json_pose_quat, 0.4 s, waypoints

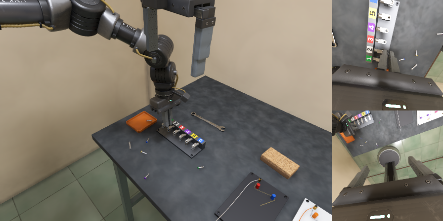R 452 -71 1278, 0 0 -100, 0 -100 0, 110. L 621 148 883, 0 -14 -99, -100 -7 1, 7. Camera 238 -327 1420, 49 62 -62, 79 -61 1
{"right": {"position": [0.452, -0.071, 1.278], "rotation": [0.001, -1.000, 0.000, 0.000], "gripper": 0.110}, "left": {"position": [0.621, 0.148, 0.883], "rotation": [0.049, 0.731, -0.679, 0.048], "gripper": 0.007}}

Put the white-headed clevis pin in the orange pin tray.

{"right": {"position": [0.451, -0.070, 1.278], "rotation": [0.000, -1.000, 0.000, 0.000]}, "left": {"position": [0.575, 0.276, 0.868], "rotation": [0.182, 0.690, -0.678, 0.178], "gripper": 0.000}}
